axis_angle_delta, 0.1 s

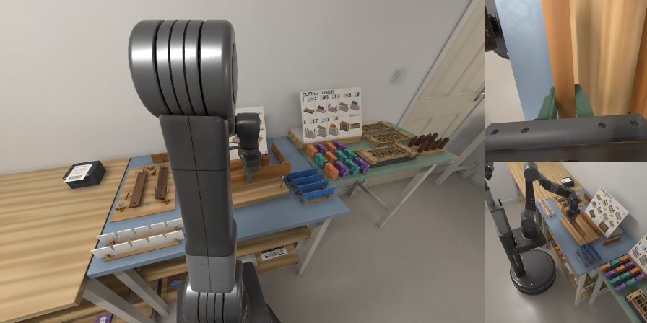R 407 -178 1005, 0 -1 -100, 100 4 0, 24. Base. Camera -86 -23 1491, 76 -20 -62, -26 -97 0

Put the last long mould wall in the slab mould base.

position: -0.1 0.0 -0.3; gripper: 0.0
base: 0.0 0.0 0.0
